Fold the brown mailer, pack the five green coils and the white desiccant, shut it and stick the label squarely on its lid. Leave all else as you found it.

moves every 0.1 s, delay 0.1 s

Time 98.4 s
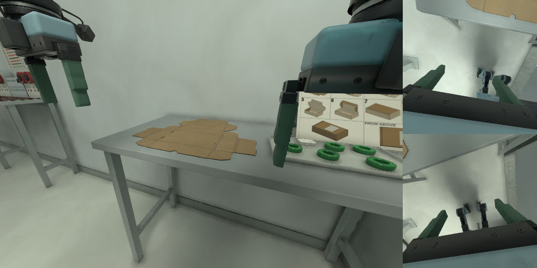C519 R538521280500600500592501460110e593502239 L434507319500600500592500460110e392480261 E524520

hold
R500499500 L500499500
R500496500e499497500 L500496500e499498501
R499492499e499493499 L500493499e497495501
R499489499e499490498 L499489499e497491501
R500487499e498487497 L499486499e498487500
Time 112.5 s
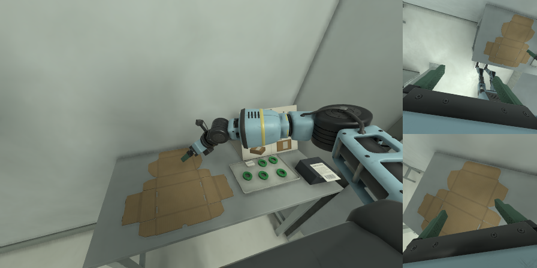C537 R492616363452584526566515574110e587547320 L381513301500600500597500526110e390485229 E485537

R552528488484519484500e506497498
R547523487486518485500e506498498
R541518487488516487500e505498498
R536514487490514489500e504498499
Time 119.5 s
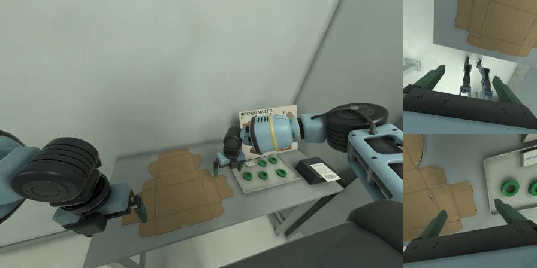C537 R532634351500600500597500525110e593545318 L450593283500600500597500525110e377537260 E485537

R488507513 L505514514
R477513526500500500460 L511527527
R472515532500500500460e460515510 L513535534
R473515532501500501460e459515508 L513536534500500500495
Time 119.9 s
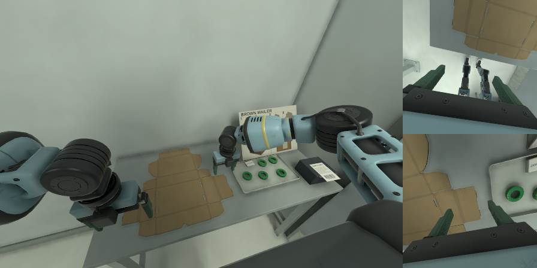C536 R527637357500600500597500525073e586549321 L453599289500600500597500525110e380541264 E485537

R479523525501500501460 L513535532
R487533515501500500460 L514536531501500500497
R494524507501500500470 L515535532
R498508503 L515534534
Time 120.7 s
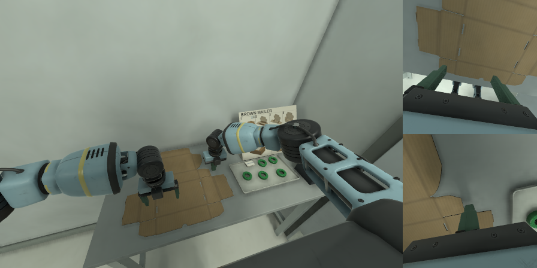C536 R517649368499600501597501525000e569559323 L464630318500600499597500526102e400558280 E485537

L511540525e527523508
L508542517e522524504
L503527508
L501509503
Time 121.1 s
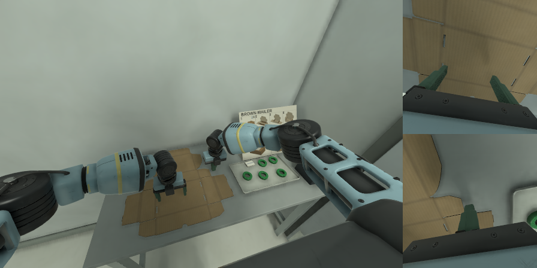C537 R517649368499600501597501525000e569559323 L469647328500600499597501525099e412568284 E485537

hold
hold
L500500500
hold
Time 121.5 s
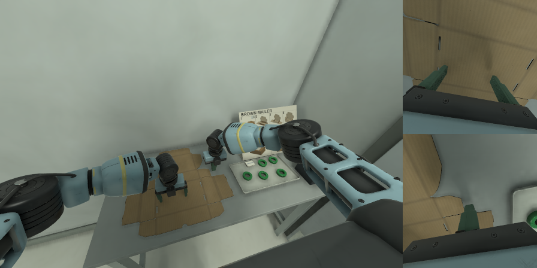C537 R517649368499600501597501525000e570559323 L469649329500600499597501525099e413569284 E485537

hold
R498508499 L499509501
R497516498 L498518501
R498517498 L499519500
R500511500 L500510501
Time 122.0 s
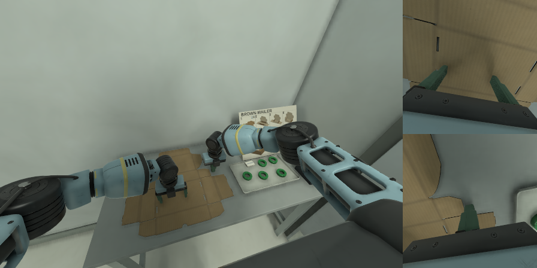C536 R516653367499600500597501525000e568562323 L468653329500600499597500526099e414571283 E485537

R500506500 L500506501
hold
hold
R494503498 L500508500
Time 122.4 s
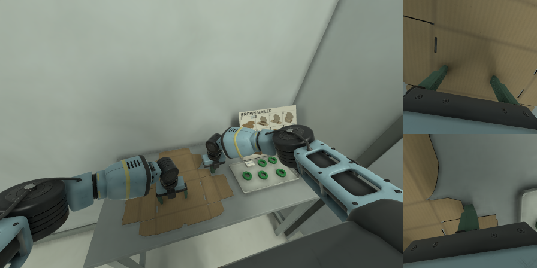C536 R516655368499600501597501525000e567564323 L468655330500600500597501526100e414572284 E485537

R489501497 L500509500
R489501497
L500510500
hold
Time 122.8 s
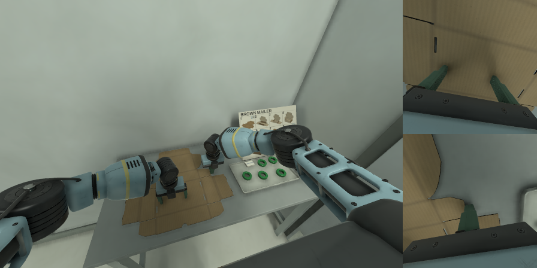C536 R515655368500600501597499525000e566564323 L468654330500600500597501526100e414573284 E485537

hold
R495501499
R496500500
R497498500
R496494500
R495488499e501489502
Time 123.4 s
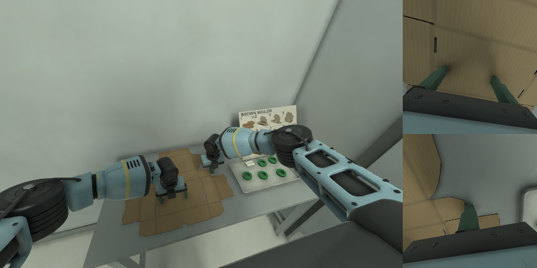C536 R515655367500600501597499525000e566563323 L468654330500600500597501526100e414572284 E485537

R493484499
R489480498
R484478496
R477479495498499505500
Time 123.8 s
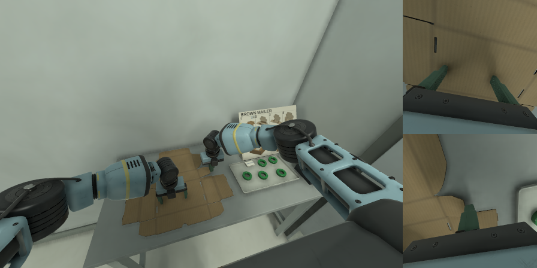C536 R514648367500600501597499525000e567559324 L468654330500600500597501526100e414573284 E485537

R472484493497499510500
R470494492497500512500
R471502493497500512500
R470505494496500512500e495510499
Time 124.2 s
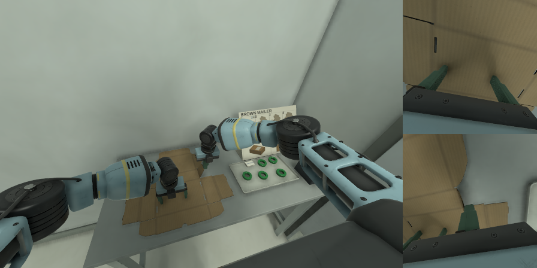C536 R504641364490599498596510525000e567557324 L468654330500600500597501526100e414573284 E485537

R471508494496500513500e494513498
R473515494497500513500e496519497
R477520495497500512500e495523495
R483523496498500508500e492522495
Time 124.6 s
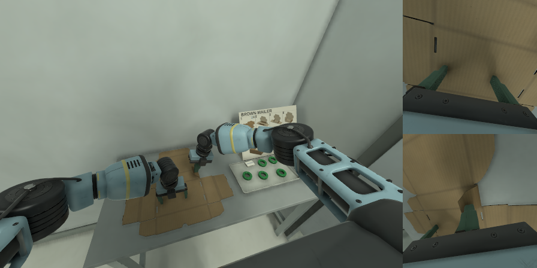C536 R492644361472596493592529524000e565563323 L469654330500600500597501526100e414572284 E485537

R489520499e490515496
R495514500
R498507501
R499505501
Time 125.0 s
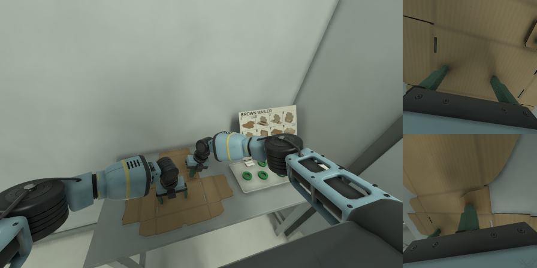C536 R486652360465593492590536524000e561570321 L468654330500600500597501526100e414573284 E485537

R501502499
R508491492
R518479483
R527479476
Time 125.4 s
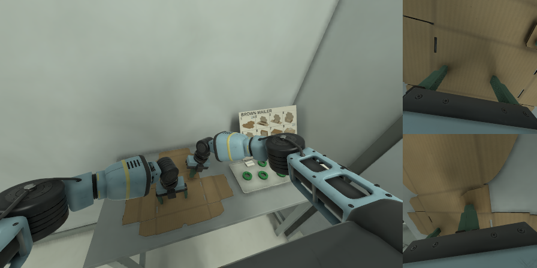C536 R488651358465593492590536524000e564569321 L469654330500600499597500526100e414572284 E485537

R533489471e543481498
R536497470500499495500
R538499471502500490500
R538501470502500486500
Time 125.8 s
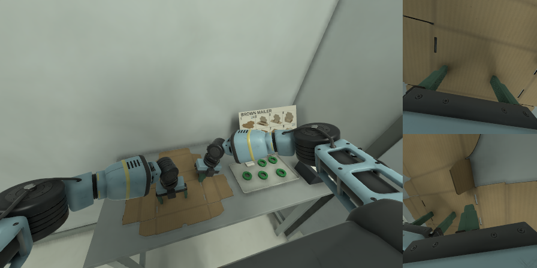C536 R501645347467594493591533525000e581560322 L468655330500600500597501526100e414573284 E485537

R539502470503500485500
R539502470503500485500e513483498
R538503471503500486500e511486498
R532512476502500489500e508496498
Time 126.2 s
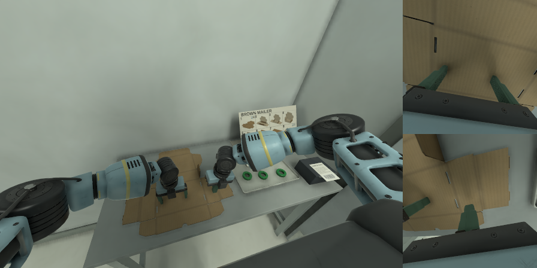C536 R518645333487599498596513525000e590552320 L468654330500600500597500526100e414573284 E485537

R524520481501500493500e507510497
R513521489500500496500e504517497
R503517496e500517498
R499512501
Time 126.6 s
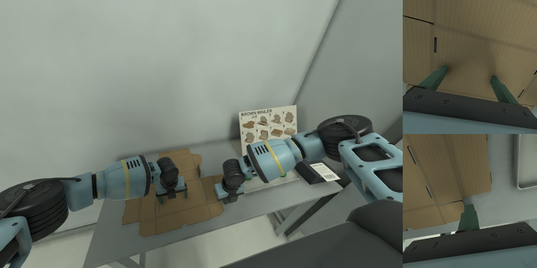C536 R528651324499600500597501525000e593554319 L468654330500600500597501526100e414572284 E485537

R498509501
R494504500
R490502498
R491502499
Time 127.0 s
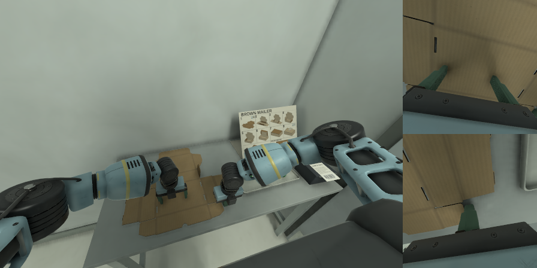C536 R527655324499600500597501525000e591558319 L468654330500600500597501526100e414572284 E485537

hold
L500510500500500500500
hold
hold
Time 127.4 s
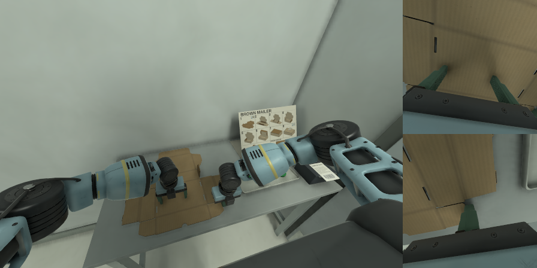C536 R526655324501600501597499525000e590558319 L468654330499600500597501526100e414573284 E485537

R495502500
R496501500
R497498500
R496495500
R495489500
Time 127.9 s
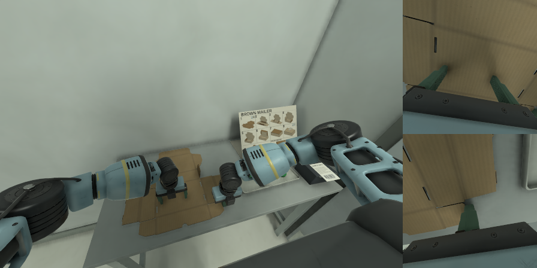C536 R527655324501600501597499525000e591558319 L468654330499600500597501526100e414572284 E485537

R493485499
R489480498
R484478497
R477479495498499506500
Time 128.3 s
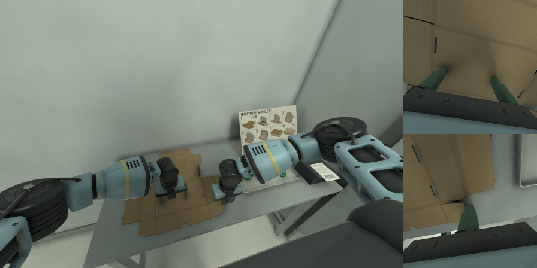C536 R525648323501600501597499525000e591555319 L468654330499600500597501526100e414572284 E485537

R472484494497499510500e499495501
R470494493497500512500e497502501
R470502494497500512500e496508501
R471505494497500513500
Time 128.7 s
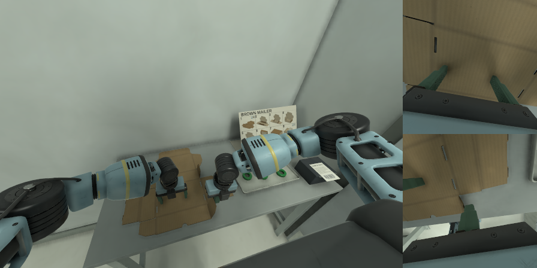C536 R515641321490599498596510525000e590553320 L468654330499600500597501525100e414572284 E485537

R471508494497500513500
R473515494496500513500
R477520495497500512500
R484522496498500508500
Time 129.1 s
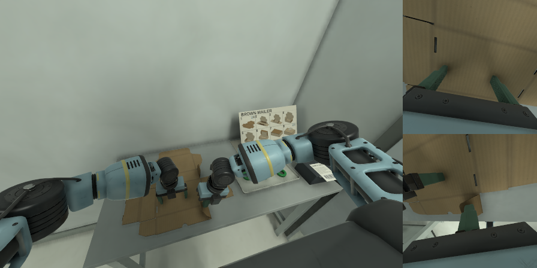C536 R503645318472596493592529524000e588559320 L468654330499600500597501525100e414572284 E485537

R490520498
R495514500
R498507501
R499505501
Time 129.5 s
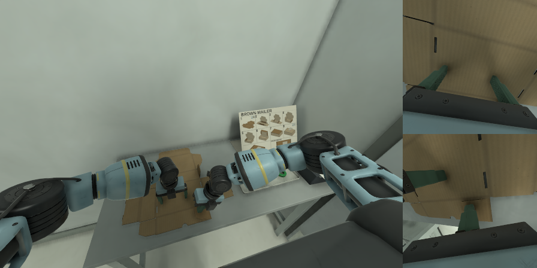C536 R498652316465593491590536524000e586566319 L468654330499600500597501526100e414572284 E485537

R499503503
R502491513e502490502
R506478527
R512479538
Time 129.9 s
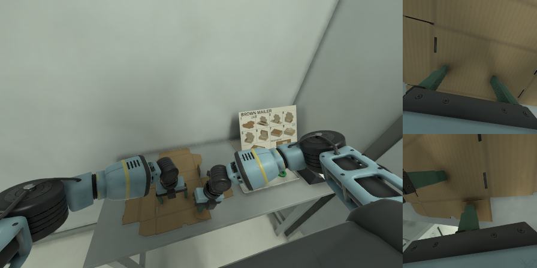C536 R499651318465593491590536524000e586564320 L468654330499600500597501526100e414572284 E485537

R519490542500500499500
R529498539501500495500
R538500533503500490500e509488499
R544501527504500487500e508486499
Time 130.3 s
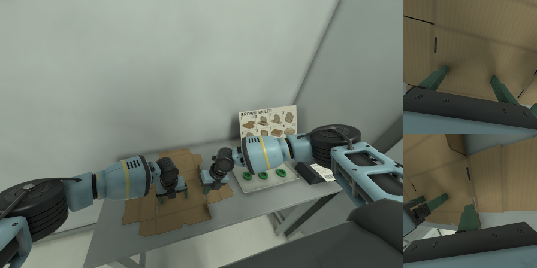C536 R507645334468594492591533524000e591560319 L468654330499600500597501525100e414572284 E485537

R547501524504500485500e509488498
R548501522503500485500e508490497
R546504521503500486500e507492498
R540512519503500489500e505498498
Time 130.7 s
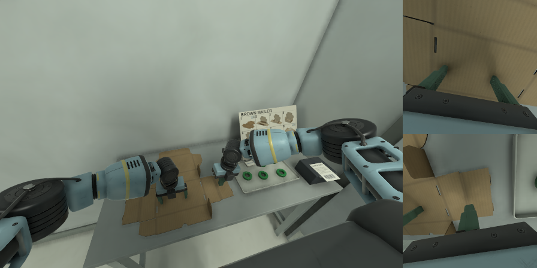C536 R526645345487599497596513526000e595555318 L468654330499600500597501526100e414572284 E485537

R531521514502500492500
R516520509
R504517503
R499512501
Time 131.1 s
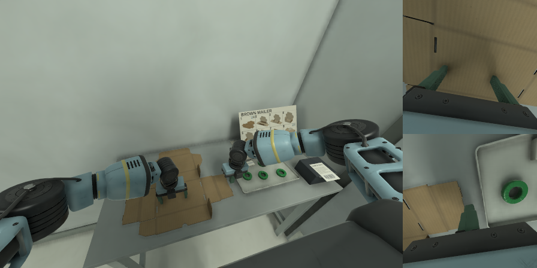C536 R539652350499600500597501526000e596556317 L468654330499600500597501526100e414572284 E485537

R498509500
R493505499
R489501499
R491501499
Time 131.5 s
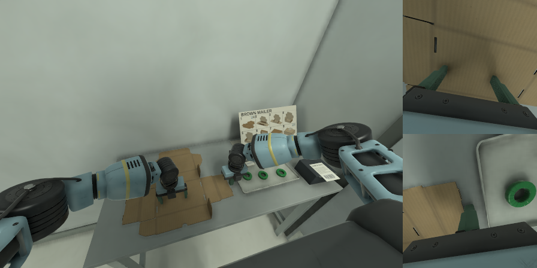C536 R538655350499600501597501526000e594558318 L468654330499600500597501526100e414573284 E485537

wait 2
R495502500
R496501500
R496498500
R495494500
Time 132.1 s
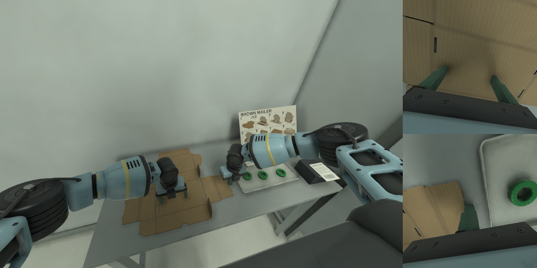C536 R537655350500600501597500526000e593558318 L468654330499600500597501526100e414573284 E485537

R494489500
R492484499
R487480498498500506500e505489499
R482478496497500511500
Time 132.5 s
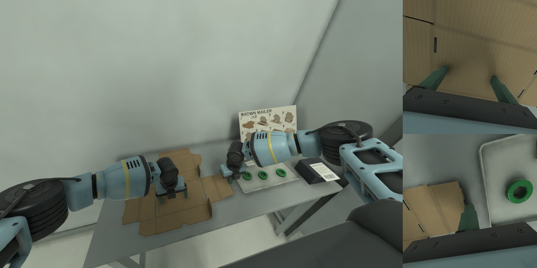C536 R537651350500600501597499526000e594556318 L468654330499600500597501526100e414572284 E485537

R477481495496500515500
R474486494495500518500
R473493494495499520500
R476500495495499519500
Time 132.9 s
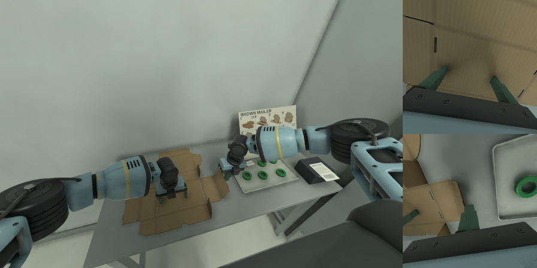C536 R529642348482598496595519525000e599554316 L468655331499600500597501526100e414573284 E485537

R483509496496500515500
R489517498498500508500
R496521500500500499500
R500521501502500491500e484500508
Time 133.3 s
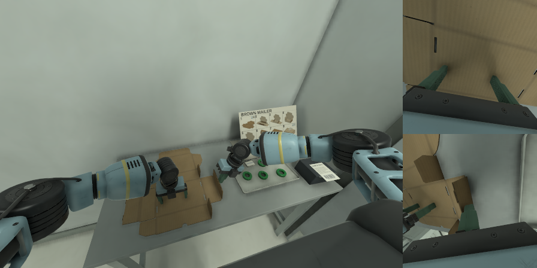C536 R522645346462592491589539524000e601561314 L468654330499600500597501526100e414573284 E485537

R504520502503500485500e479495511
R504517502504500483500e475494511
R503514502505500482500
R502510502505500482500
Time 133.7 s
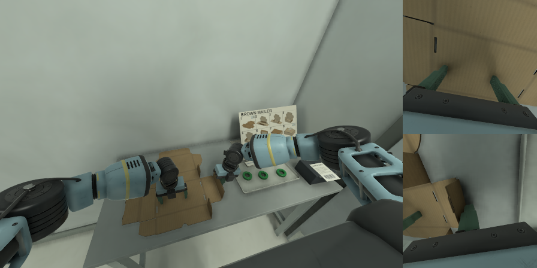C536 R524652346480598495594521525000e593560318 L468654330499600500597501526100e414572284 E485537

R495506500503500487500
R488502499502500493500
R489501499501500497500
R491499499
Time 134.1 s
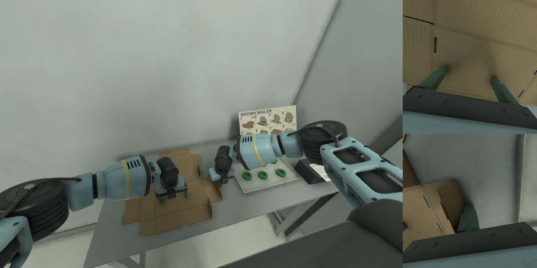C536 R523655346499600500597501525000e583559321 L468655330499600500597501526100e414573284 E485537

R491495499
R491489499
R489483498
R487481498
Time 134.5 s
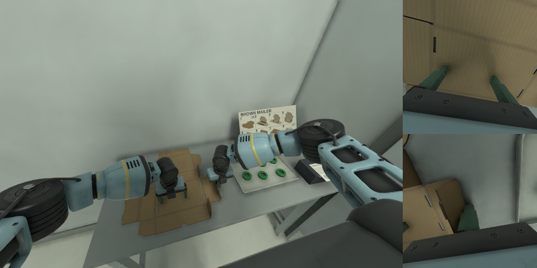C536 R522653346501600501597499525000e582558322 L468655330499600500597501526099e414573284 E485537

R483480497e494487503
R479480496
R475483494
R473489494
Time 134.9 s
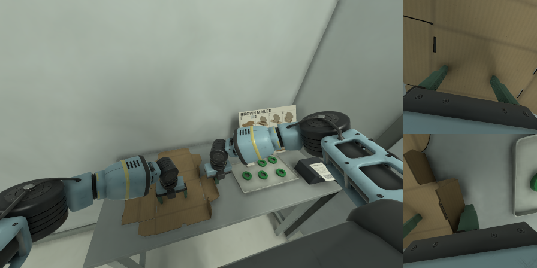C536 R518644345501600501597499525000e581552322 L468654330499600500597501526099e414573284 E485537

R472497493
R476502495
R485502497
R498500501
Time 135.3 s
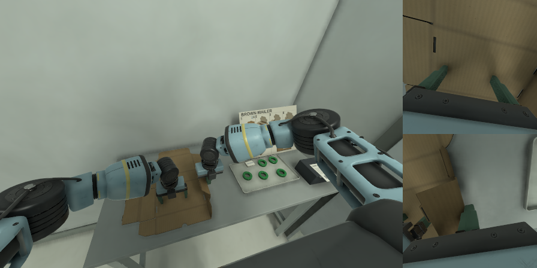C536 R508641342500600500597500526000e575552323 L469654330499600500597501526099e414572284 E485537

R521498506
R538492511500500500500e533489495 L498506500500500500481
R535476510e532481494 L492490502
R518462505e522477494 L482474505500500500460
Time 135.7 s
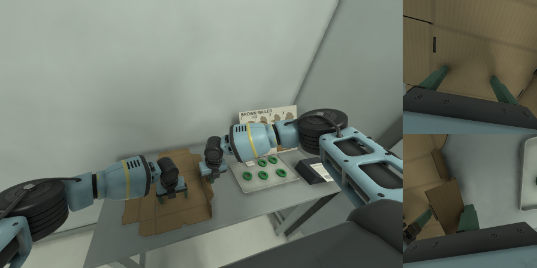C536 R515639344499600501597500526000e581550322 L469654330499600500597500526098e414572283 E485537

R491460497e501478498 L467473510500500500460
R470470489e481485503 L454487512499500500460
R457486485e466494507 L447496515499500500460
R451497485500500500510e459500507 L446496517500500500462
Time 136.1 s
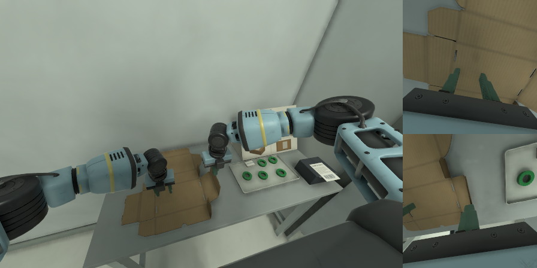C536 R514624343499600501597501526000e583542322 L455646334499600500597501526038e405567281 E485537

R450506483500500500507e455506506 L447497516
R453512483500500500540e455510504 L449498515
R462526487500500500540e461518501 L454507513
R472541491500500500540e468526499 L462515511
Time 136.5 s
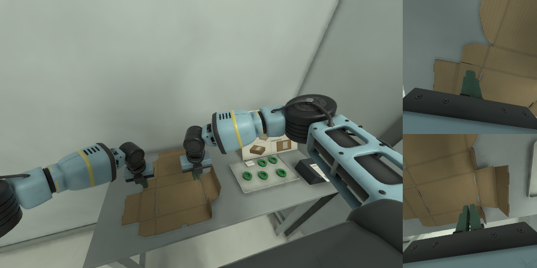C537 R493625336500600501597500526006e565543324 L433643340499600500597501526000e397565277 E485537

R482549495500500501540e475531498 L479512507500500500500
R489549496500500501540e481531497 L493506502
R495530498500500500540
R498511499500500500536
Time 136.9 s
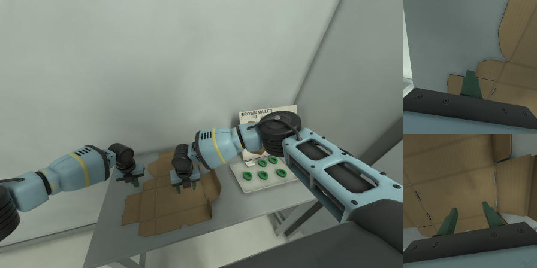C537 R484643333500600500597500525064e553555323 L422648343500600499597500526000e396567275 E485537

hold
hold
hold
hold
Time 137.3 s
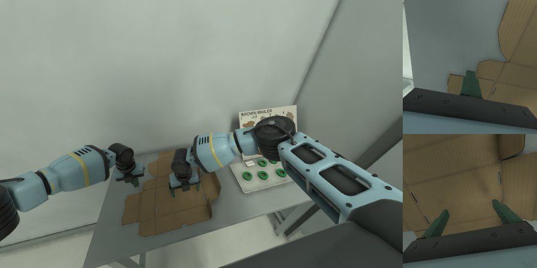C537 R483646333500600500597500525100e552557322 L422647343500600500597500526000e396567276 E485537

hold
hold
L501501500
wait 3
R500514500 L501513500
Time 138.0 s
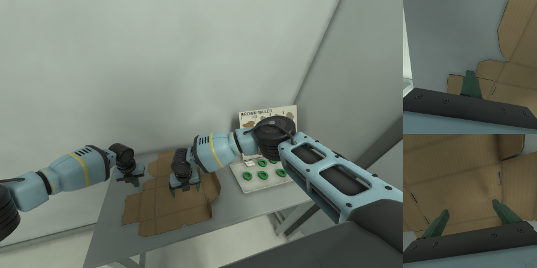C537 R483646333500600500597500525100e552557322 L422648343500600500597500526000e397567276 E485537

R501526500 L502524500
R501524499 L502524499
R500512501 L500514500
R500505500 L500507500
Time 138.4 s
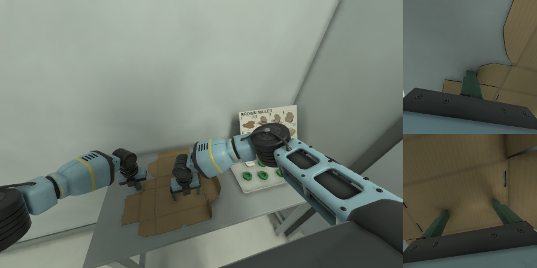C537 R483654333500600500597500525100e550562321 L423655343500600499597501526000e399571276 E485537

hold
hold
R500506500 L506505502
R500508500 L511503503
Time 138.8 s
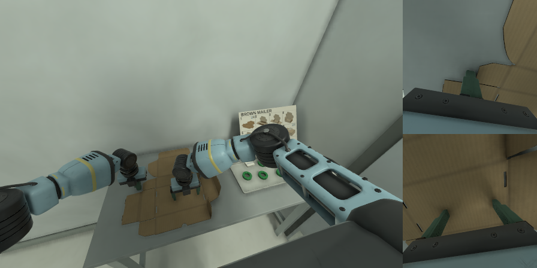C536 R483654334500600501597500525100e550562322 L423655344499600500597501526000e399572277 E485537

L512503503
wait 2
L504503501
L502502501
L502499501
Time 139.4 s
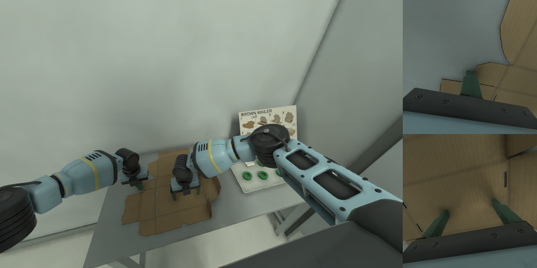C536 R483654334500600500597500525100e550563322 L424655344499600500597501526000e401572278 E485537

L502496501
L503489501e497491501
L505484502e497488502
L510480503e499487503
